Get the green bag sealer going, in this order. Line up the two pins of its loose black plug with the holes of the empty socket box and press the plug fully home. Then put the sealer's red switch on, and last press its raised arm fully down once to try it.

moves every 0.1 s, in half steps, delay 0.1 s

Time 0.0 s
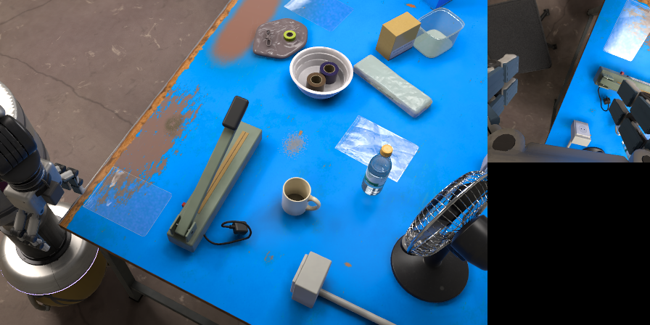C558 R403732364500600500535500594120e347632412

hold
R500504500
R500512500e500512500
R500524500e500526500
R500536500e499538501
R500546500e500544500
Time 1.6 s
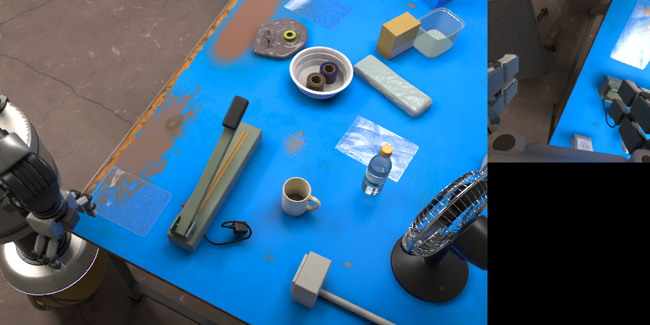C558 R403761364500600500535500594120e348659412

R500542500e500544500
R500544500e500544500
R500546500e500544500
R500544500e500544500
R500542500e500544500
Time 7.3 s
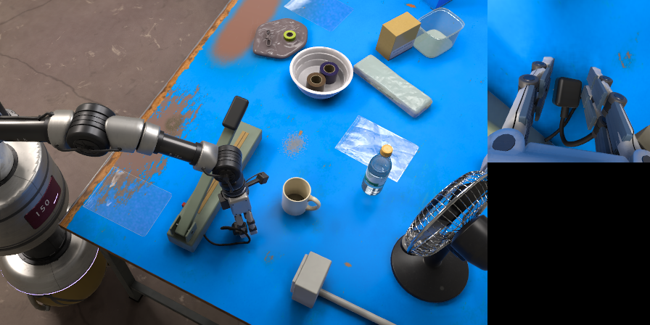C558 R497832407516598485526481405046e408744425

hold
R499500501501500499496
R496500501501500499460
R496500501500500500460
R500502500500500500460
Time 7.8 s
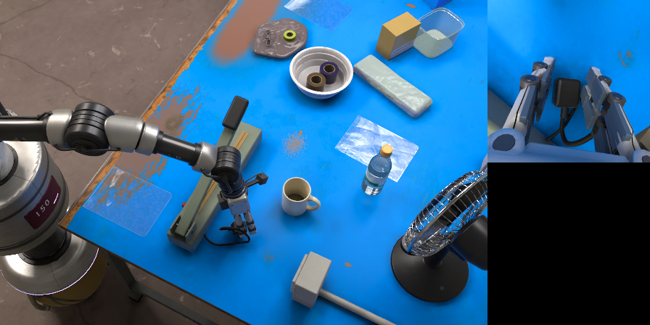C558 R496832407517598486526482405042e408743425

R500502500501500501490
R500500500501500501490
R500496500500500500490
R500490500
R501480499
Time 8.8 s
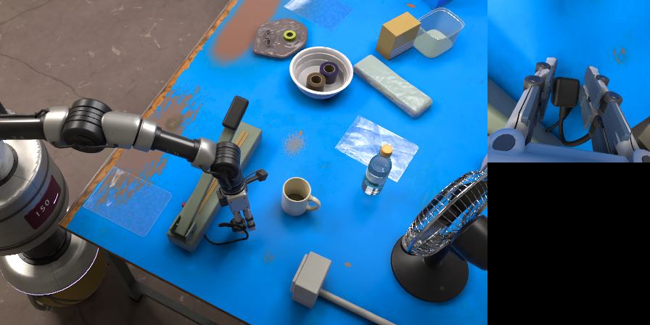C558 R496827407516598486526482405039e408740425

hold
hold
R499500501503496497500
R499500501505490493500
R496498501509482489500
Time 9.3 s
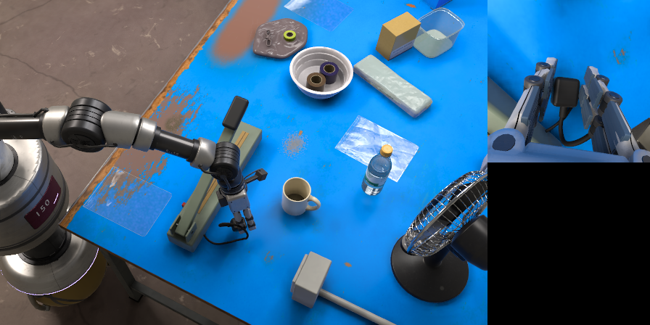C558 R496827408519597488528483406039e407737425

R491500502515474484500
R487500504521468478500
R484500504524462473500
R484500501524458470500
R484500501525458469500
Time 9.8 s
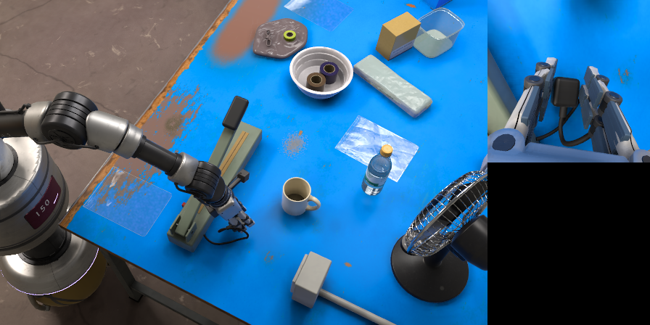C558 R493827409536593509550490414039e402726419

R486500502527458470500
R486498502527456470500
R486500502527454467500
R487500504527456467504
R488502505524460470500
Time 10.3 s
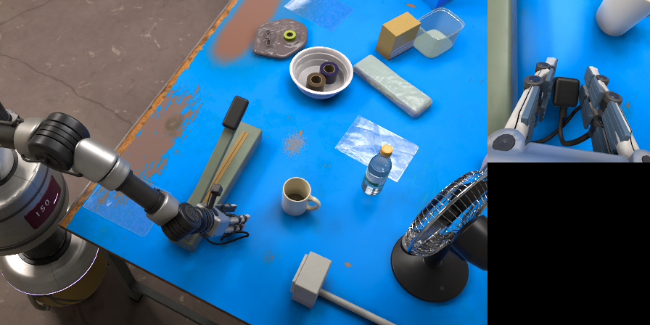C558 R489827409549572549578489439039e399729403

R490504504520466474500
R491510502515474481500
R493514501510484488500
R497518500506492495500
R500516500
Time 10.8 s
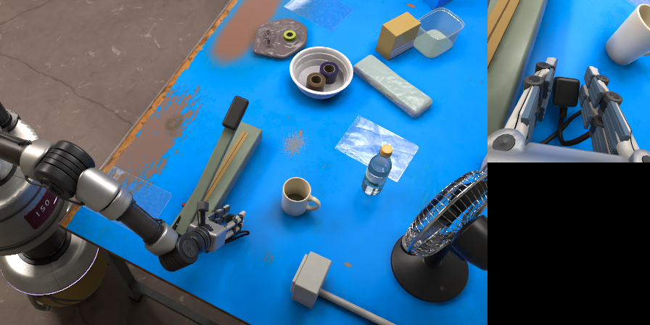C558 R487830410547558566587483454039e399742396

R500512500497498503500
R500508500491498505500
R500510500485498511500
R501512499478496517500
R502512496471494521500
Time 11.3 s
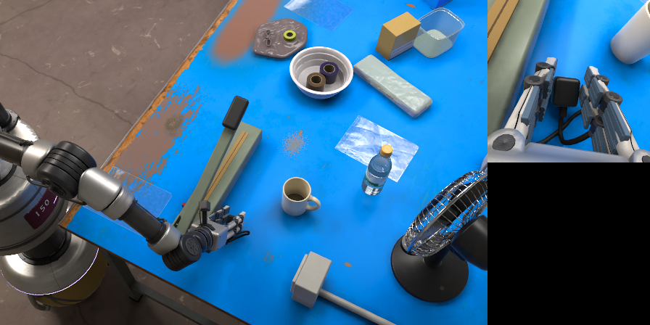C558 R487831410541566562589485457038e400741398

R502514496466494523500
R500514494466494523500
R500516494465494524500
R502516496465494524500
R503516497466494523500
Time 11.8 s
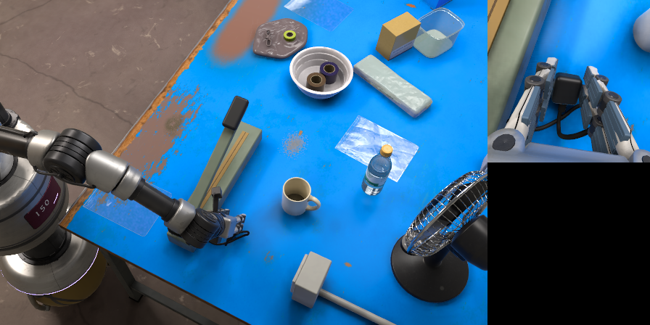C558 R488832409525586545593491465037e402740404

R502516496469496523500
R502518496471496521500
R500518497475496515500
R500516497484498509500
R499514499491500505500
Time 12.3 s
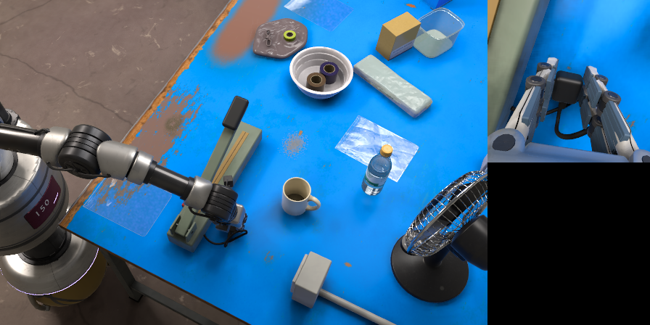C558 R488833409508597525595499470036e407748413

hold
R497514497
hold
hold
R499496499499500501490
R500478497499500499500
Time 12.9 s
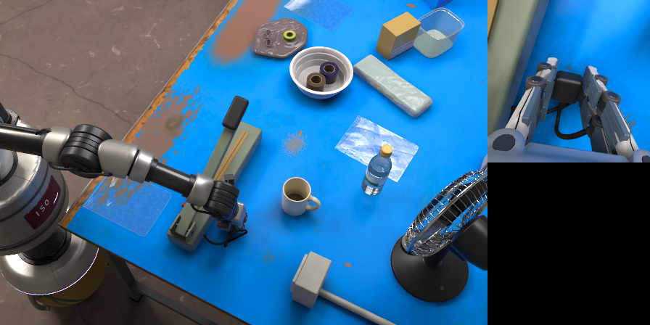C558 R488833409508597524595500470036e407748413

R502448496497496494500
R502430493493488493500
R503436489483468491500
R503452489474448489500
R503464489468438489500
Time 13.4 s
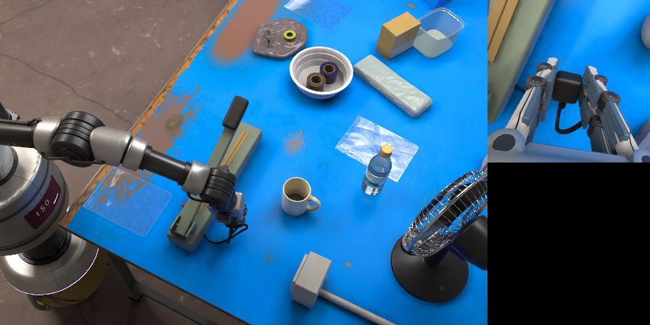C558 R489820407510598517599492486035e405737414

R502466487465434489500
R504470483465434491500
R506472483462434494500
R508474482462436497500
R509472481463436498500
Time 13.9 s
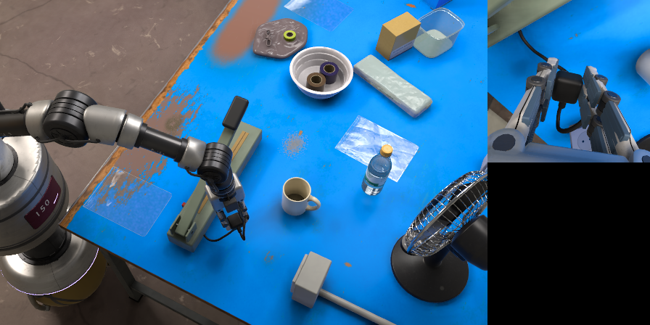C558 R489813403514599493588491546035e403726420

R511472476462436500500
R511478474462436503500
R512484475460438507500
R514486474459440508500
R514490471458440511500
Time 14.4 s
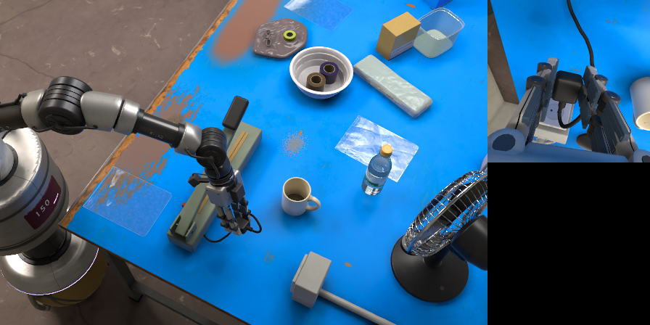C558 R492807396523592468545520587035e401720426

R515496472458440514500
R518502472458440517500
R517504474457442518500
R517504474457442521500
R519506477457444521500
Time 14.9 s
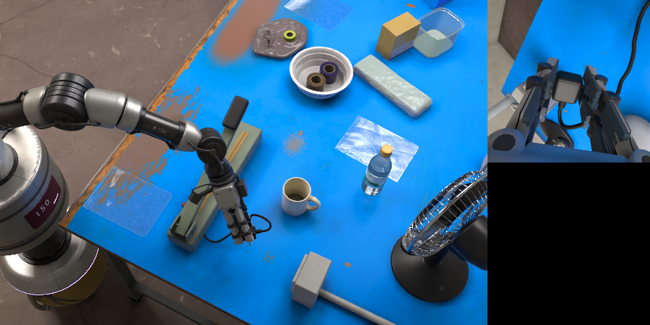C558 R496807389531581451496553585035e401721428

R521508478457444521500
R521510478457444524500
R519512480455446525500
R522514480454446526500
R522514483455446528500
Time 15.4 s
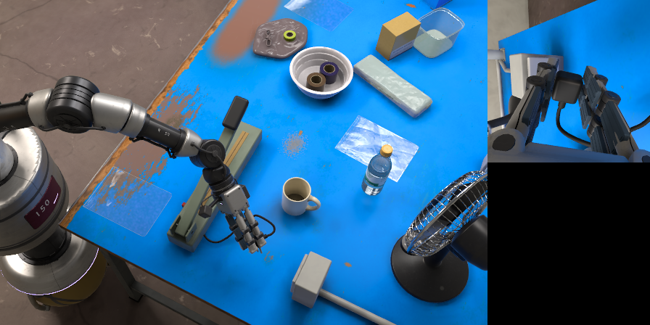C558 R502810383544565439444574538035e403725428

R522514483455446528500
R523514484454446526500
R525514485454448526500
R525516485454448526500
R526514484454448526500
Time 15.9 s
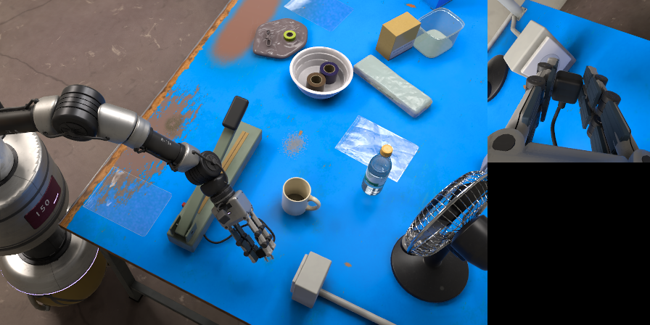C558 R508814380558554439424563483035e405729426

R528516486451446526500
R529514487449446525500
R526514487451450523500
R526512487451450521500
R525510488455456516500
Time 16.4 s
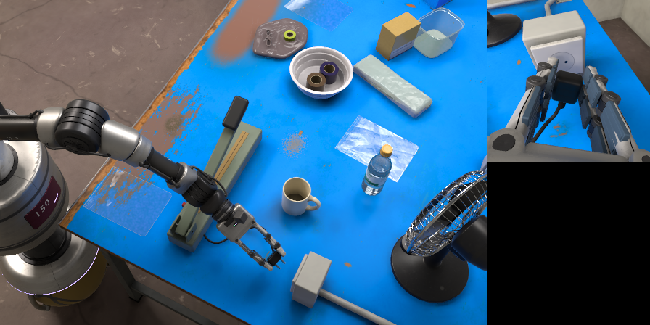C558 R515818377574543448435526429036e406736421

R520508490463464513500
R514504492474476507500
R509502495483484505500
hold
R501498499
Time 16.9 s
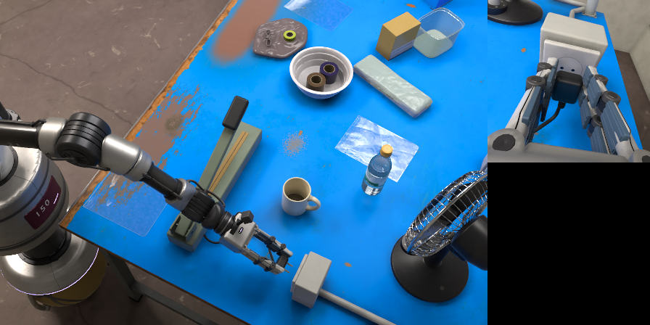C558 R519820375582537457454499411036e406741416

hold
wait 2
R503502497499498501500
R507502496499498501507
R512504495499498501500
R513506493499498501500
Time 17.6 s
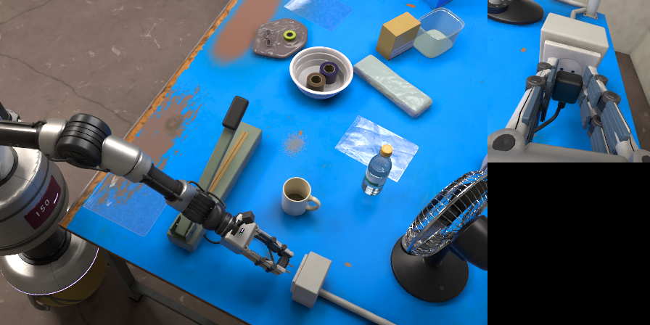C558 R519820374582537457454499411036e406742415

R513504493
R513502493
R512502495
R512502495
R509504495
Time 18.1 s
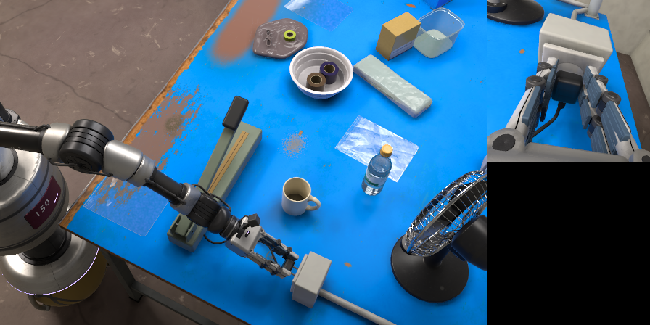C558 R523821373582538458455498411036e407746415

R506508497
R506512497
R506514497
R506516497
R506516497
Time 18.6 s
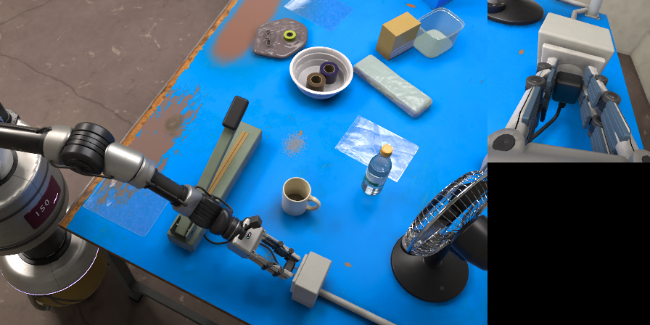C558 R524822372582537458455499411036e407748414

hold
hold
R501508499501498501500
hold
hold
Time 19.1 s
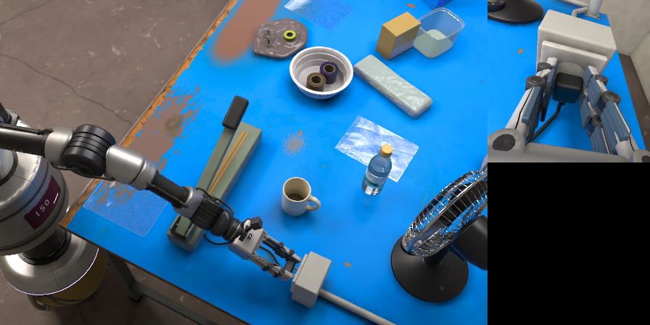C558 R524823372583537458455499411036e407750414

hold
R504504499
R506502497500498500500
hold
R506502497500500500510
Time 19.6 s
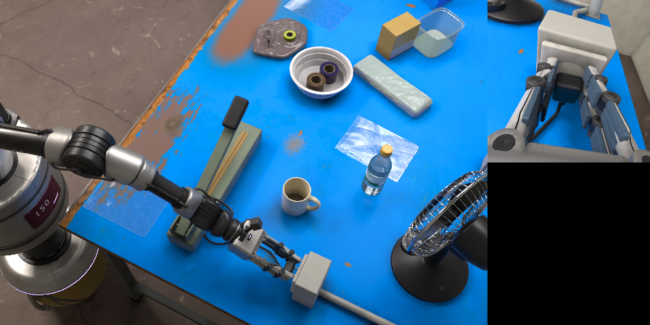C558 R524823372583537458456499410036e407750414

R506502497500500500509
R501502499
hold
R500502500501500501500
R494506503504500507500
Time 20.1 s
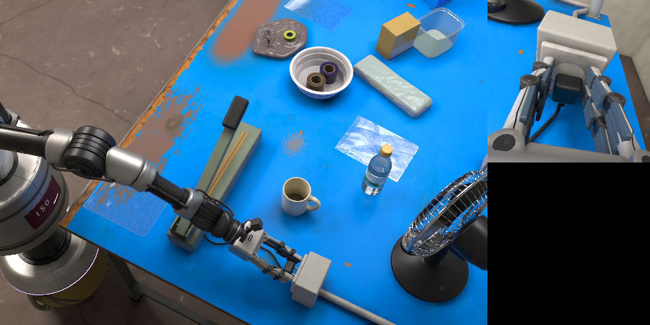C558 R525823371583537458456499410045e407751414

R487514507508502514500
R483516508511502517500
R483518511511500517500
R490510507507500510500
hold
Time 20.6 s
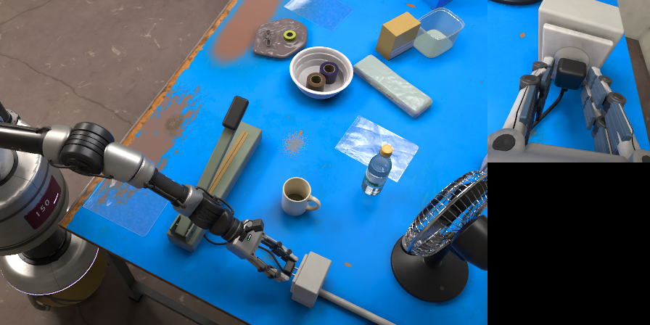C558 R521826373577550461455500411045e407747414

hold
hold
R500500500500500500460
R500500500500500500460
R500500500500500500460
R500500500500500500460
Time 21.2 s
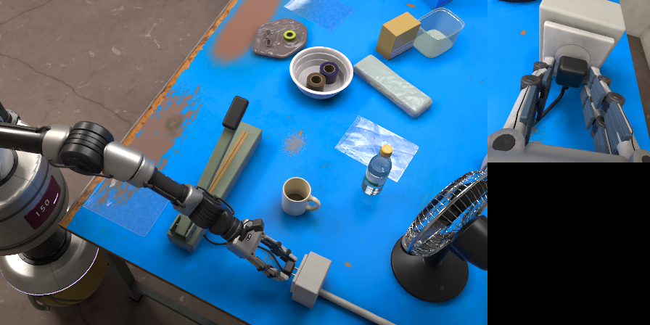C558 R521827373577550461455500411040e407747414

hold
hold
hold
hold
R503500497501502501500
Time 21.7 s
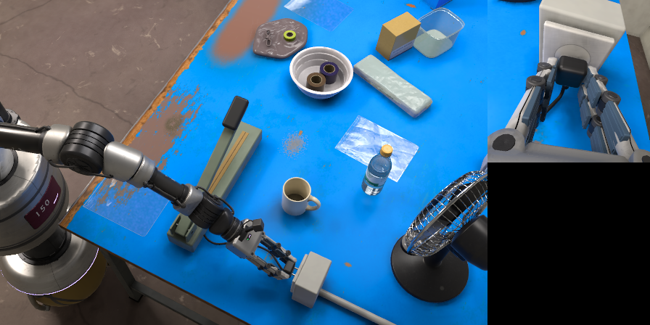C558 R521827373577550461455500411035e407747414

R509500495
R516500491500502500500
R523500487
R525500485
R528500486
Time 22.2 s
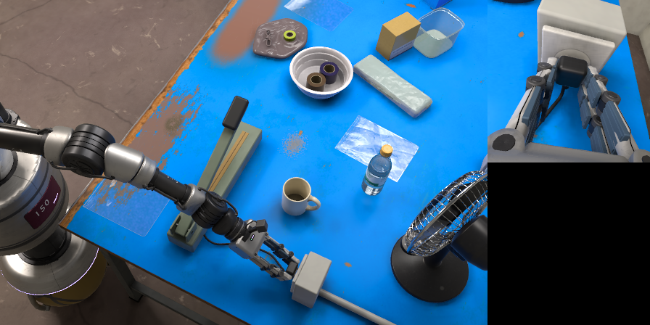C558 R523826372576551460453500411035e407751414

R530500483499500499500
R528500486
hold
hold
R522500488
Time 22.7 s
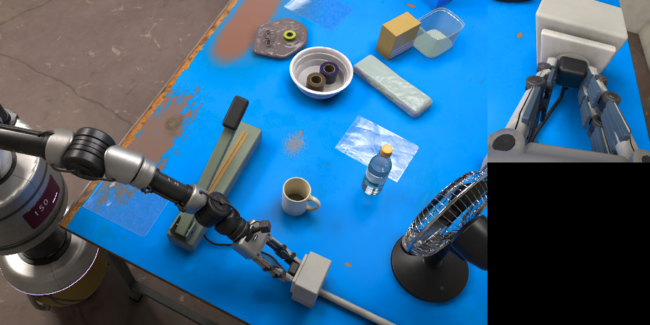C558 R525826372575552460453499412036e408754414

R516500491
R510500493
R503500497500500497500
R499500499
R496500501
